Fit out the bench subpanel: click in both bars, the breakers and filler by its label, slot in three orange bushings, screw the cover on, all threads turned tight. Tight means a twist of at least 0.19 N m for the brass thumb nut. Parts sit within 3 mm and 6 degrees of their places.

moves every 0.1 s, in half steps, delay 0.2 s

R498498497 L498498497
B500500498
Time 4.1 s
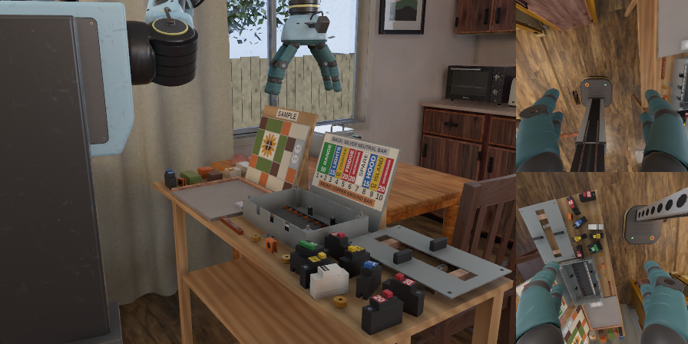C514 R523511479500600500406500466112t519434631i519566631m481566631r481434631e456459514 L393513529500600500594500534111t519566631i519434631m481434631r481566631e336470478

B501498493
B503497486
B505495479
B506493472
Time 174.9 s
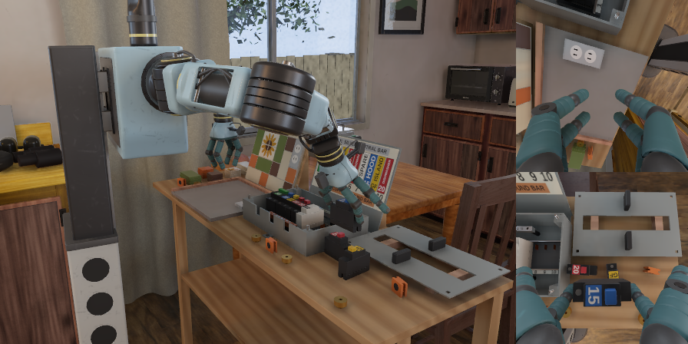C514 R551581496535590527561499421112t519408615i519592615m481544633r481456632e508510412 L472581603500600500431500428034t519525631i519474631m481475631r481525631e407514641

R459514652504354499500e590492630 Le498500501
R459520652504358499500
R460542644506376501500
R462564628504400502500
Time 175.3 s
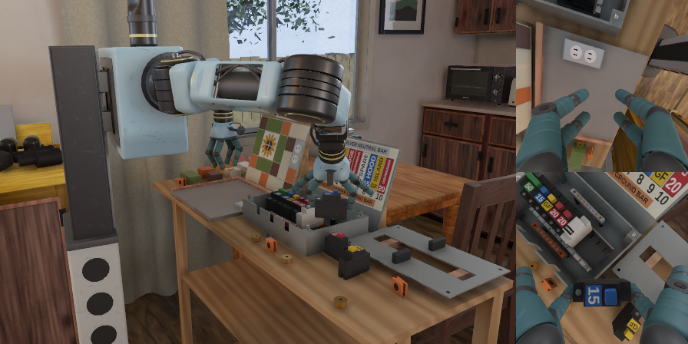C514 R543584523500590544600500499112t519408615i519592615m481544633r481456632e525508433 L472581603500600500431500428034t519525631i519474631m481475631r481525631e407514640

R469572594504436502500
R478566555
R487544524
R493524507502496499500
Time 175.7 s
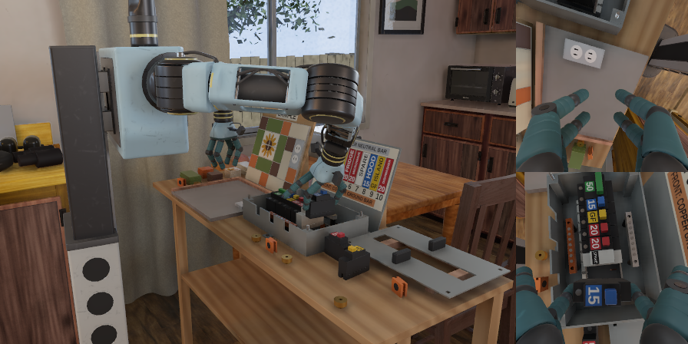C514 R539592541478590539588501547112t519408615i519592615m481544633r481456632e531514450 L472581603500600500431500428034t519525631i519474631m481475631r481525631e407514641

hold
hold
hold
hold
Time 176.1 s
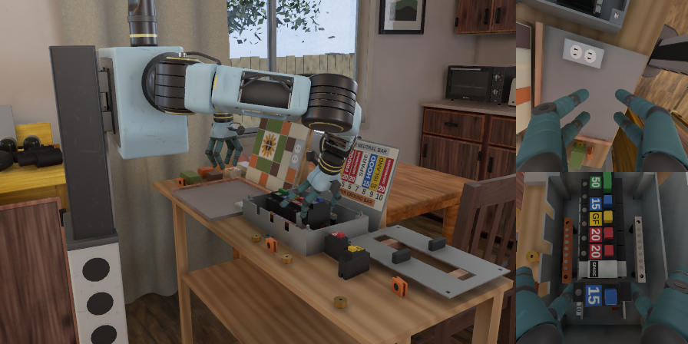C514 R537598544476589539585500552112t519408615i519592615m481544633r481456632e532517455 L472581603500600500431500428034t519525631i519474631m481475631r481525631e407514640

R500502503496500505500
R499506506493500510500
R499512506493500510500
R500518503
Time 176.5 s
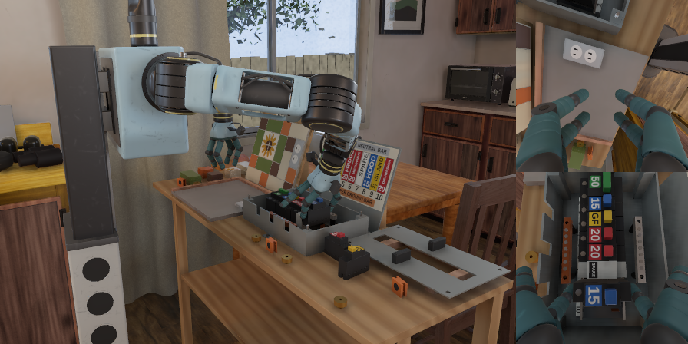C514 R537598544475589538586502552112t519408615i519592615m481544633r481456632e532518455 L472581603500600500431500428034t519525631i519474631m481475631r481525631e407514640

R498518501
R499516498
R503510500
R507506503
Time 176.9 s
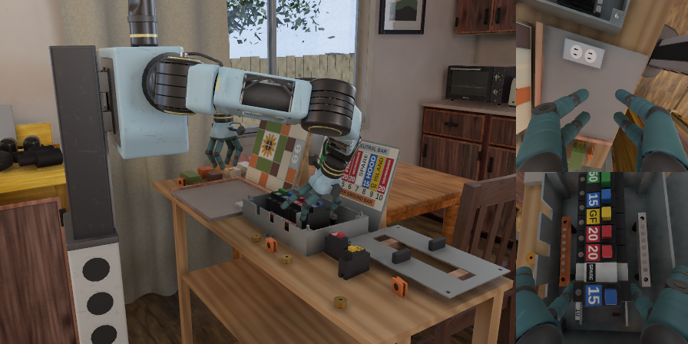C514 R537601545471589535585507552112t519408615i519592615m481544633r481456632e532520458 L472581603500600500431500428034t519525631i519474631m481475631r481525631e407514640

R503506500504500492500
R498508497508502487500
R494508495508502487500
R494506495506500491500
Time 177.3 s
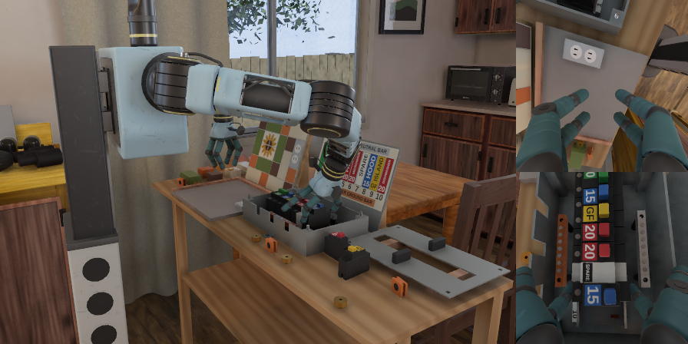C514 R537603545474589537586504552112t519408615i519592615m481543633r481454632e532521458 L472581603500600500431500428034t519525631i519474631m481475631r481525631e407514640

hold
R495502496
hold
hold
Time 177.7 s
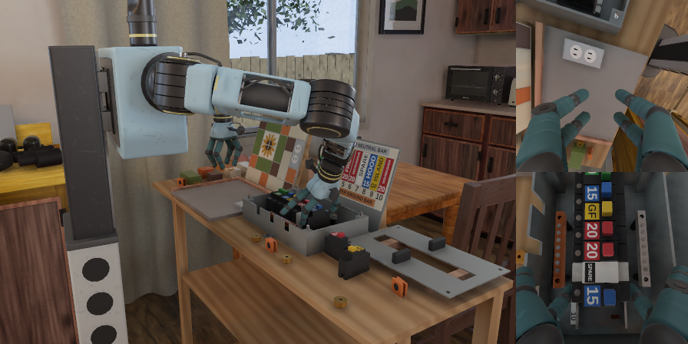C514 R537603545478589539586499552112t519408615i519592615m481543633r481454632e532520457 L472581603500600500431500428034t519525631i519474631m481475631r481525631e407514640

hold
Rm500508500r500493500
Rm500512499r500489499
Rm500514499r500487499
Rr500492499
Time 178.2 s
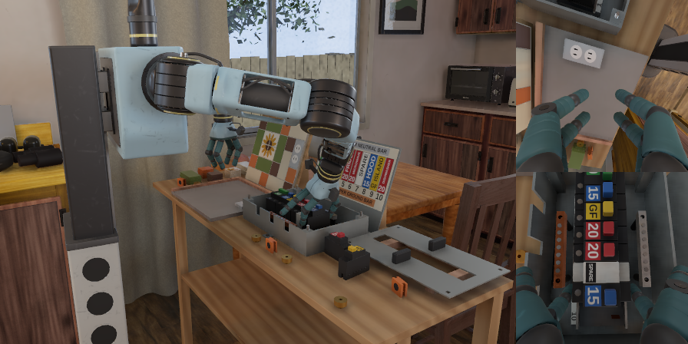C514 R537603545478589539586499552112t519408615i519592615m481546633r481453632e532520457 L472581603500600500431500428034t519525631i519474631m481475631r481525631e407514640

Rm500501499r500500499
Rm500496500r500503499
Rm500494500r500504499
Rm500496500
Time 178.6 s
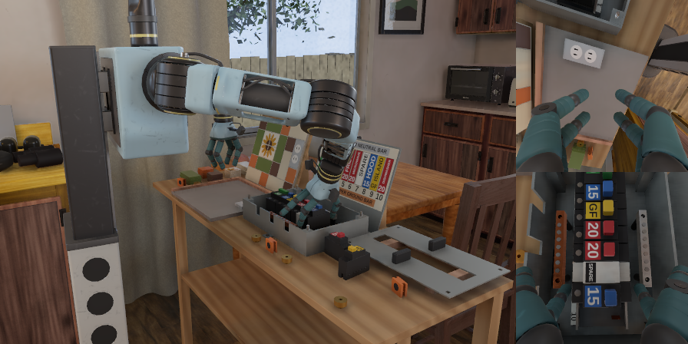C514 R537603545478589539586499552112t519408615i519592615m481555632r481446632e532520457 L472581603500600500431500428034t519525631i519474631m481475631r481525631e407514640

Rm500499499r500501500
Rr500499500
R499500498
hold
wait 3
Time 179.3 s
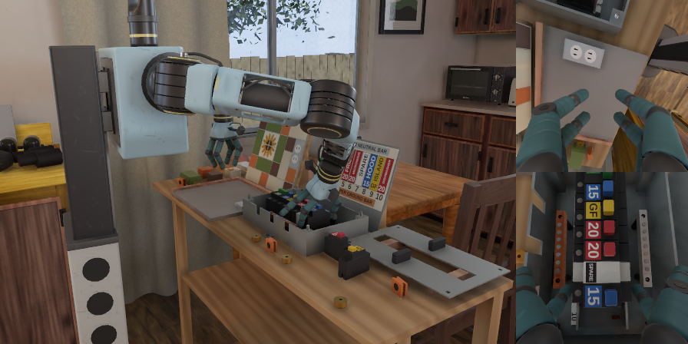C514 R537603545478589539586499552112t519408615i519592615m481552631r481449631e532520457 L472581603500600500431500428034t519525631i519474631m481475631r481525631e407514640

hold
R499498496
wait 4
R497484500e502488499
R497466500501500502500e503478498
R498446501
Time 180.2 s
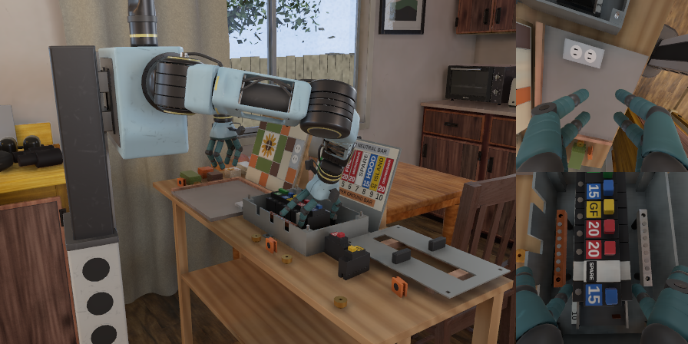C514 R537603544478589539586499552112t519408615i519592615m481552631r481449631e532520456 L472581603500600500431500428034t519525631i519474631m481475631r481525631e407514640

R497434500500500503500
R497440500
R497452500
R499470498
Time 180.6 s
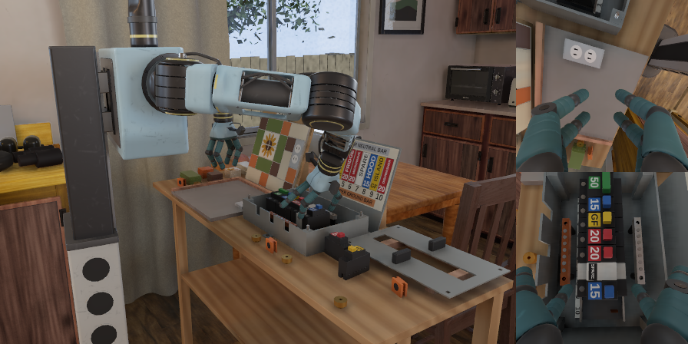C514 R537597545477589539586499551112t519408615i519592615m481552631r481449631e532516455 L472581603500600500431500428034t519525631i519474631m481475631r481525631e407514640

hold
hold
hold
hold
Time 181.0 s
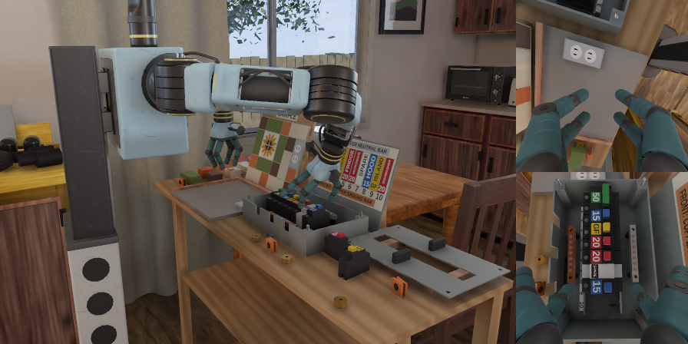C514 R537591545477589539586500552112t519408615i519592615m481552631r481449631e532513454 L472581603500600500431500428034t519525631i519474631m481475631r481525631e407514640

Rm500491500r500508500
Rm500483501r500517501
Rm500483500r500517500
Rm500488500r500513500
hold
